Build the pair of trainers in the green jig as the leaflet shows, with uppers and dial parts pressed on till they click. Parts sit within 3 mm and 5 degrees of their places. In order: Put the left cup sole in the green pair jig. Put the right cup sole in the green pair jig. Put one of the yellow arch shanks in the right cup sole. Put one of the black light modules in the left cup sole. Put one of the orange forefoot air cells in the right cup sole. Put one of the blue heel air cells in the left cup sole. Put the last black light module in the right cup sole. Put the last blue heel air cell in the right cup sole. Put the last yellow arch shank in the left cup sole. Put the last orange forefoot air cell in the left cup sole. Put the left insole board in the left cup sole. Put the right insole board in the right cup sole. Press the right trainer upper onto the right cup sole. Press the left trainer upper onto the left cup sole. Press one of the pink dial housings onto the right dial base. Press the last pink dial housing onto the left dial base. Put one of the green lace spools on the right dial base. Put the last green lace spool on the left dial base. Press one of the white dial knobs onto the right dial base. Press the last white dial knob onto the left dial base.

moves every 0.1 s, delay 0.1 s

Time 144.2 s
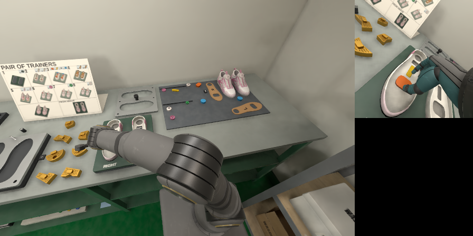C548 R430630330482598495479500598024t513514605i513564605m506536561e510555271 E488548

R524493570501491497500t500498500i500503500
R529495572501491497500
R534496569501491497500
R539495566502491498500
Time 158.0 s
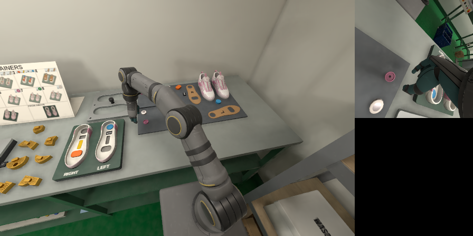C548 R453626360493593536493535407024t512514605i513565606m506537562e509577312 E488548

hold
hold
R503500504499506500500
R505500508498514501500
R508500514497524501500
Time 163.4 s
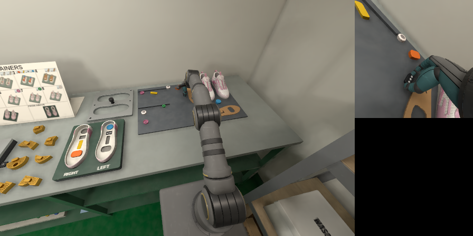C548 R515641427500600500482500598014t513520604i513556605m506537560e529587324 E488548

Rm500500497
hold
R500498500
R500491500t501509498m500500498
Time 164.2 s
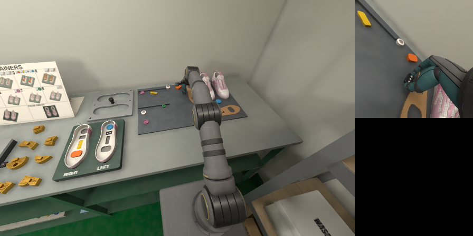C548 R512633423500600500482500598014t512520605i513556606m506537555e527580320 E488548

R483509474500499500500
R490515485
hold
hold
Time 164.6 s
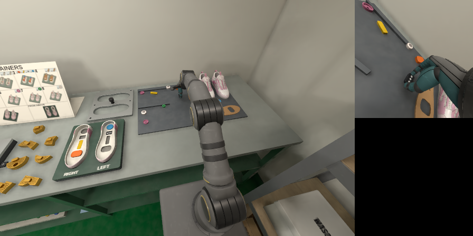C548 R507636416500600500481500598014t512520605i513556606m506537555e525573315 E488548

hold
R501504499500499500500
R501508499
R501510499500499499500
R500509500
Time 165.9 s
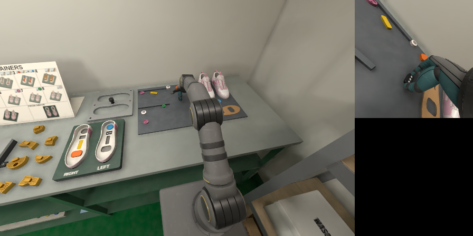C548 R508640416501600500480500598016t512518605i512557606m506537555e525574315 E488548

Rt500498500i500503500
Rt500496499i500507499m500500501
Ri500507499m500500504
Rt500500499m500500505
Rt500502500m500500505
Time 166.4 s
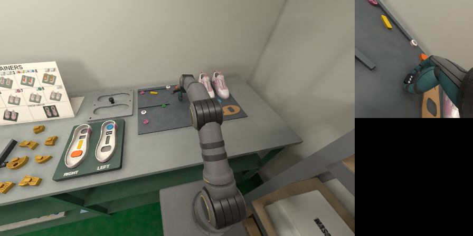C548 R508641416501600500480500598023t512515604i513563605m506537557e525574315 E488548

Ri500499500m499500504
Ri500497500
hold
Rm500500501
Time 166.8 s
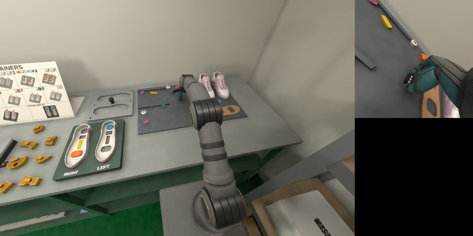C548 R508641416501600500480500598020t513517604i513562605m505537561e525574315 E488548

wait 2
R500496500
R500492500500501501500
R500483501501505502500
R500476502501512504500
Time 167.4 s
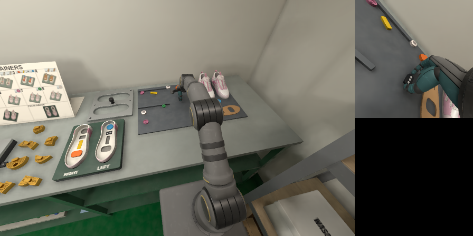C548 R508639416501600500481500598020t512517604i513562605m505537562e525573315 E488548

R499479504501520506500t501505499i501495499
R498486505501528507500t501500500i500499500
R498493505502532508500t501506499i501494499m500500499
R498496504503534509500t500499501i500501501m500500501
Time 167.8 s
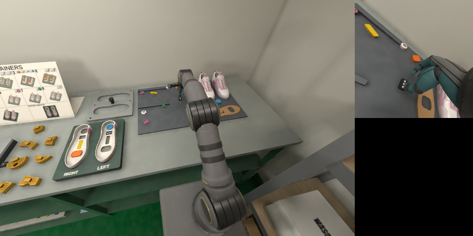C548 R507632417494600502507498600017t513519604i513560605m505537562e519573313 E488548

R499496503504534509500
R500497501505534508500m500500501
R501496499505533508500
R502497497505533508500
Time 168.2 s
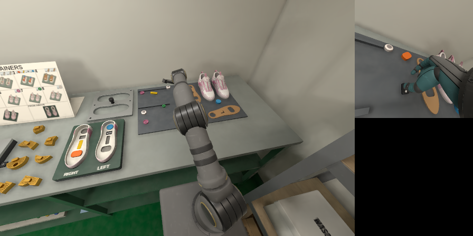C548 R506631418486599510543497590017t513518605i513560606m505536563e512575312 E488548

R503497495506534507500
R503498493506534507500
R503497491507534506500
R504498489507534506500
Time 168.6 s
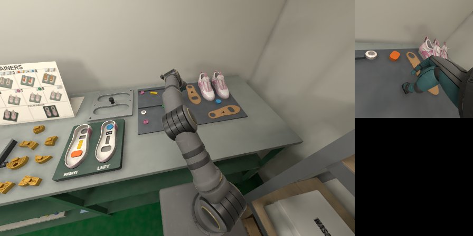C548 R507630417484595525580498560018t513518605i513560606m505536563e503579309 E488548

R504503488507533505500e480517497
R504508488507530505500
R502513492505521503500
R502515496
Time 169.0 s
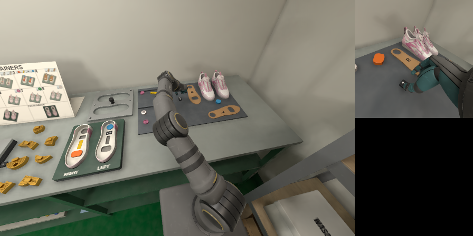C548 R508631414489592537596500529018t513518605i513560606m505536563e498584308 E488548

R501512499
hold
hold
hold
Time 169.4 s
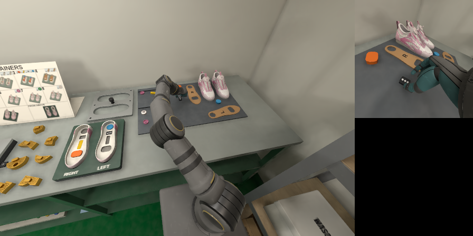C548 R509635413492591540598500520018t513518605i513560606m505536563e496586309 E488548

R500505502
R500510504
R499514506499500500500
R499514506
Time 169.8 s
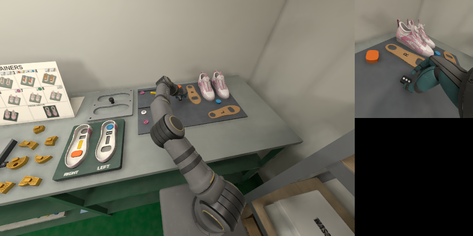C548 R508637414492591540598500520018t513518605i513560606m505536563e496587309 E488548

R500510504
hold
hold
Rt499505500i499496500
Rt499507500i499494500
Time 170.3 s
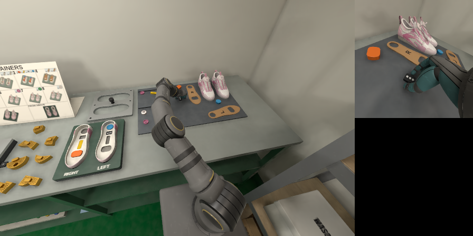C548 R508640415492591540598500520018t513518605i513560606m505536563e497590311 E488548

Ri500494500
Rt499506499i500493499
Rt500506499i501493499
Rt500502499i500498499
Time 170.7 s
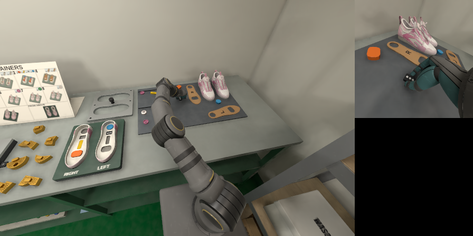C548 R508640415492591540598500520009t513524605i513554606m505536563e497590311 E488548

Rt500506498i501494498m500500499
Rt500508498i501493498m500500497
hold
Rm500500497
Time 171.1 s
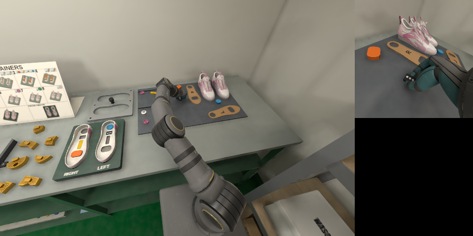C548 R508641415492591540598500520008t513524604i513553605m505537561e497590311 E488548

Rm500500497
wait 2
R501498501m500500497
R500493500
R494481499500498500500t500506499i501494499
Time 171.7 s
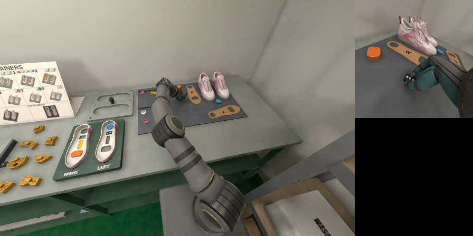C548 R508640415492592539598500520008t513525604i513553605m505537556e497590311 E488548

R484471497500495500500t500504499i500496499
R464474495500488500500m500500501
R446484491500482500500
R434493489500478500500
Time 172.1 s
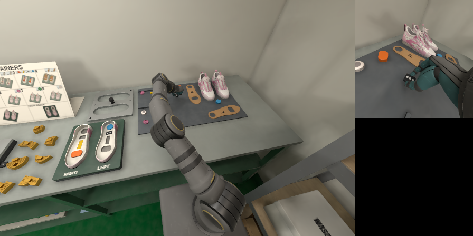C548 R500632414488592538596500529008t513525605i513553605m505537556e496587309 E488548

R430495487500476500500
R429496484500476500500
R430497480500476500500
R431497475500477501500
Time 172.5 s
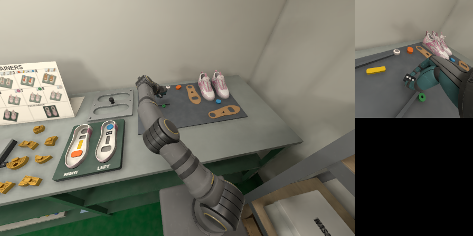C548 R474631408478592533583500555008t513525605i513554605m505537556e492585303 E488548

R433496473500477501500
R434496470500477501500
R435496468500477500500
R437496464500477500500
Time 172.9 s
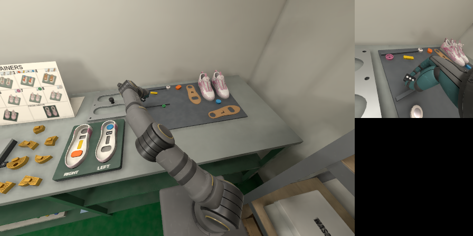C548 R449630398469592526564500577008t513525605i513554605m505537556e489583297 E488548

R439497461500477500500
R441497458500477501500
R443497455500477501500
R445496453500478501500
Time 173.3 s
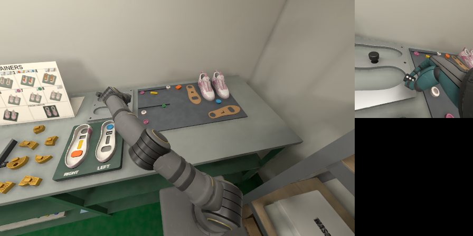C548 R427629383463592516540500592008t513525605i513554605m505537556e486582291 E488548

R447496451499478500500
R450496448499478500500
R452496445500477500500
R455496443500478500500
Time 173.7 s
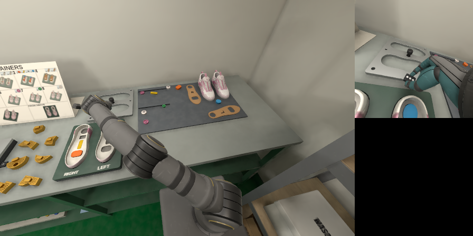C548 R407627365461592505513500599008t513525605i513554605m505537556e484581285 E488548

R457498443500478500500
R461502446499480501500
R466507453499483501500
R479513470499489501500
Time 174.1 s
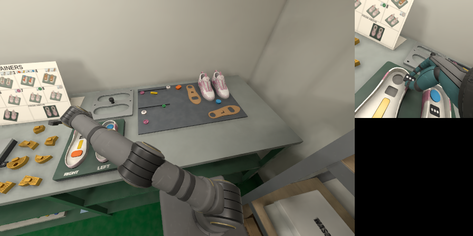C548 R390628342461592494485500599008t513525605i513554605m505537556e483580279 E488548

R490516486500494500500
R499512497
R501506501
R501501501
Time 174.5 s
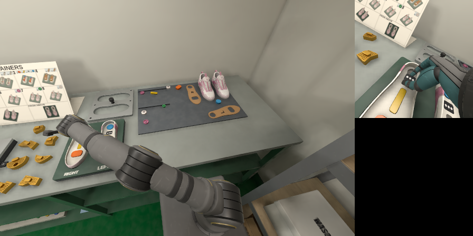C548 R388632338461592492479500598008t513525605i513554605m505537556e482581278 E488548

hold
hold
R501504500500501501500
R501508500500501502500
R501510500
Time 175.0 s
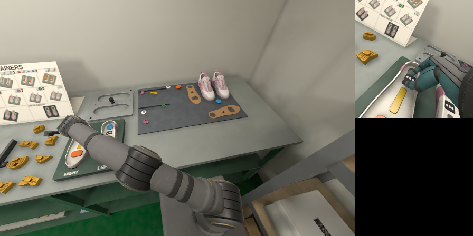C548 R388634338460591492480500598008t513525605i513554605m505537556e482581278 E488548

R501509500
hold
Rt500503499i500496499m500500501
Rt500501500i500499500
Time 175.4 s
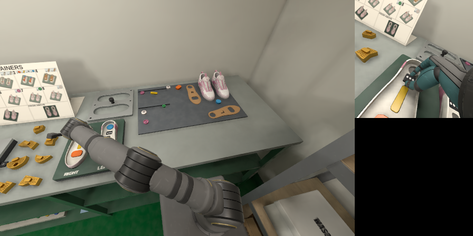C548 R388636338459591492480499598008t513525604i513554605m505537556e481581278 E488548

Rt500499500i500501500m500500499
Rt500498500m500500499
Rt500497500i500502500
Rt500497500i500503500
Rt500497500
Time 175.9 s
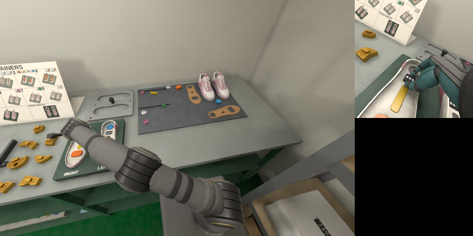C548 R388636338459591492480499598010t513523604i513555605m505537556e481582278 E488548

Ri500504500
hold
Rt500497500i500503500
hold
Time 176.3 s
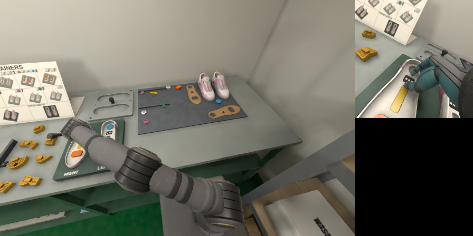C548 R388636338459591492480499598013t513522604i513558605m505537556e481582278 E488548

Ri500499500
Rt499496501
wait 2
R501496500
R502492502t499493501i500502500m500500501
R506483510m500500504
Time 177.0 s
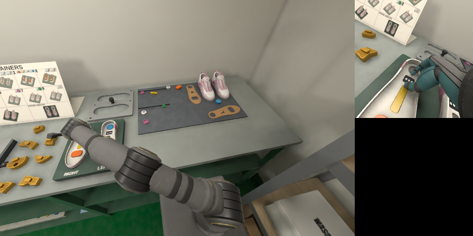C548 R388636338460591492480500598014t513521604i513558605m505537556e481581278 E488548

R513476522t500498500i500503500m500500505
R523480539500501500500t500498499i500505500m500500505
R532489553500502500500t501501499i500502500
R539496561t500497500i500505500
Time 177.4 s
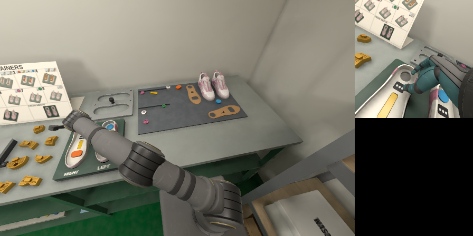C548 R392630345460591492481500598021t512516605i513561605m505536560e484579281 E488548

R542499563500502500500t500498500i500502500
R545499561500502500500t500496500i500505500
R548499558t500497500i500503500
R551499556500502501500
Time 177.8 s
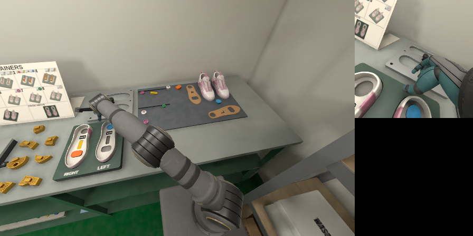C548 R406629367460591493483500599025t512513605i513565605m505536562e489578292 E488548

R553499554500502500500
R555499551500502500500
R558499548500502500500
R561499544500502500500
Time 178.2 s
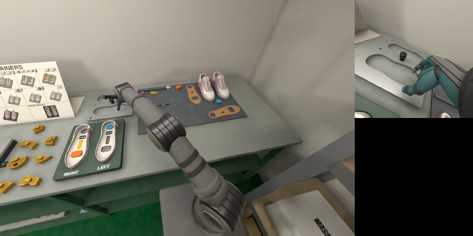C548 R424629386459591494485500599028t512511605i513567605m505536562e498577302 E488548

R563499542500502500500
R564499539500502500500e526499517
R566499536500502500500
R568499532500502500500
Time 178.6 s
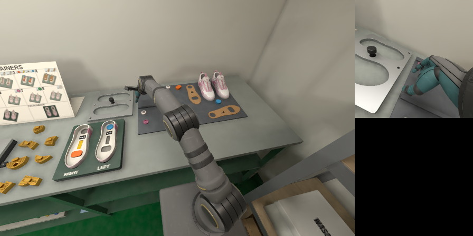C548 R446629402459591495488500599028t512511605i513567605m505536562e508576310 E488548

R570499529500502500500
R571500525500502500500
R571500522500502500500
R572500518500502500500
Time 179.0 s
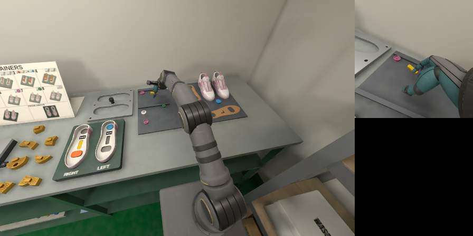C548 R471629413459591496490500599028t512511605i513567605m505536562e518576315 E488548

R573499515500502500500
R574499512500502500500
R575499508500502500500
R575500504500502500500
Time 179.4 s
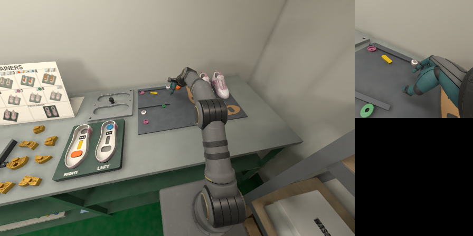C548 R497629419459591497492500600028t512511605i513567605m505536562e530575317 E488548

R575500500500502500500
R574499497500502500500
R574499493500502500500
R574499489500502500500
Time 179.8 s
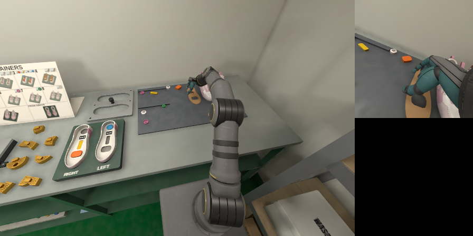C548 R523629420459591498495500600028t512511605i513567605m505536562e542575317 E488548

R573500486
R572500482499502500500
R570501479499502500500
R564504479
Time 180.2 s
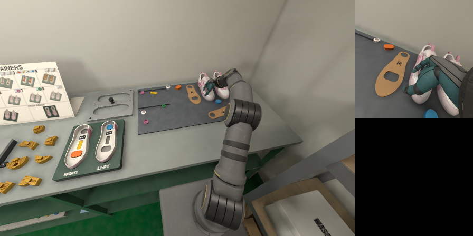C548 R553629414459591499498500600028t512511605i513567605m505536562e555575314 E488548

R555510481500501499500
R536515488
R517517494
R504513498
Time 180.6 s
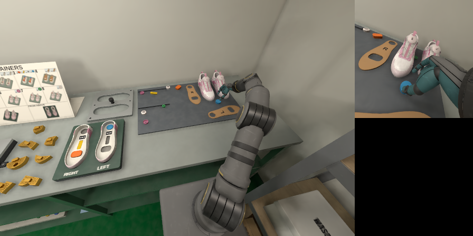C548 R571632408459591500499500600028t512511605i513567605m505536562e562577312 E488548

hold
hold
hold
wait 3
R499500500
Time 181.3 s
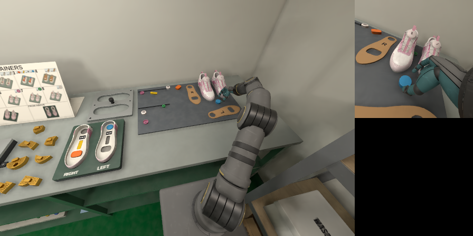C548 R571635408459591500499500600028t512511605i513567605m505536562e562577312 E488548

hold
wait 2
R498505500500501500500
R497509499
R495512499
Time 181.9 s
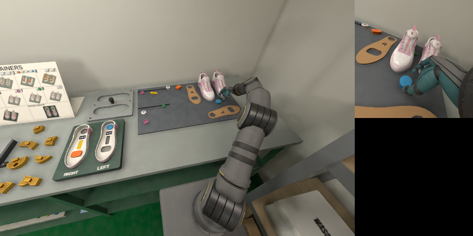C548 R571635408459591500499500600028t512511605i513567605m505536562e562577312 E488548

R495512499
R497508500
hold
hold
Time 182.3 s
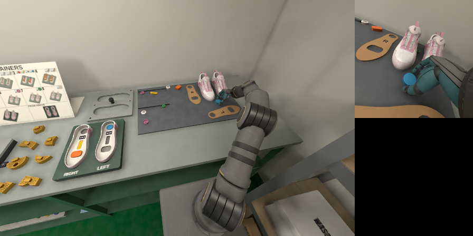C548 R569640408459591500500500600028t512511605i513567605m505536562e562577312 E488548

Rt500504500i500497500
Rt500506500i500495500
Ri500495500
Rt500505500i500495500
Rt500505500i500495500
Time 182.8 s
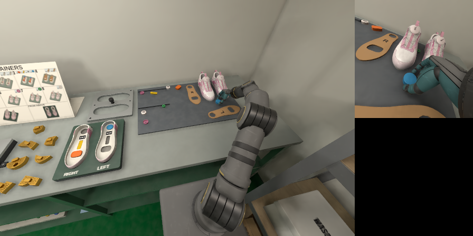C548 R569640408459591500500500600022t513516605i513563605m505536562e562577312 E488548

Ri500495500
Rt500502499i500497499
Rt501506498i501493498m500500498
Rm500500497
Rt501508499
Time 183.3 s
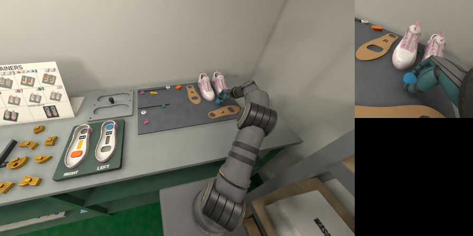C548 R569640408459591500500500600018t513518604i513560605m505537561e562577312 E488548

Rm500500497
hold
Rt500507499m500500497
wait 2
R500497500i500493499m500501498
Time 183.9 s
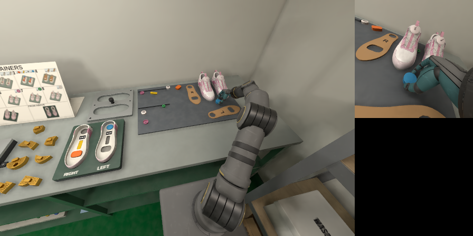C548 R569640408459591500500500600017t513519604i513560605m505537556e562577312 E488548

R500492500
R499478500
R496466501
R480462507501499500500
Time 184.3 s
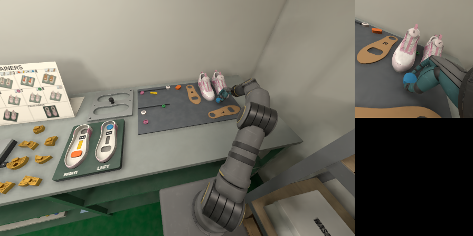C548 R569635408459591500500500600018t513519604i512560605m505538554e561576312 E488548

R462467513502497500500
R444480519503496500500
R434490522503496500500
R429497521504496500500
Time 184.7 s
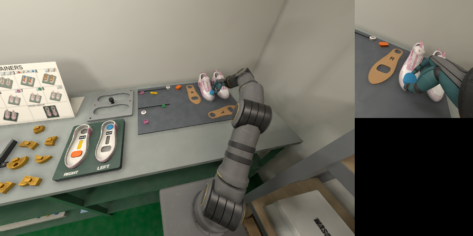C548 R555625413459591501496497600018t513519604i512560605m505538554e556573312 E488548

R427499519504495499500
R426499515504495499500
R424499511504495500500
R424499507505496500500
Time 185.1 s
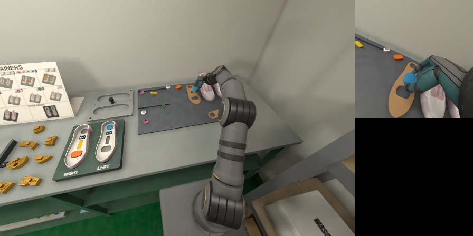C548 R529624419460592503490493599018t513519604i512560605m505538554e547573315 E488548

R424499503505496500500
R424499499504495500500
R425499496504495500500
R425499492504495500500
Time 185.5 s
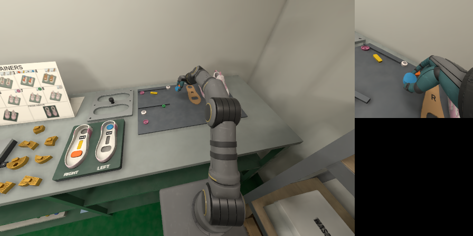C548 R501624420460591505485488598018t513519604i512560605m505538554e537573316 E488548

R425499488504495500500
R426498484504495500500
R427498481504496500500
R428498477504496500500
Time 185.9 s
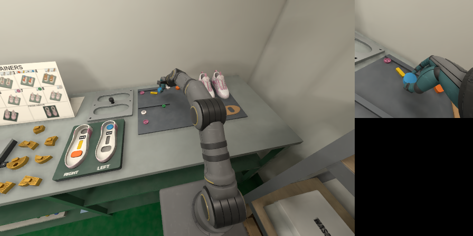C548 R471624415460591507478483596018t513519604i512560605m505538554e523573314 E488548

R429499474504495500500
R431499470504495500500
R433499467504495500500
R435499464505495501500
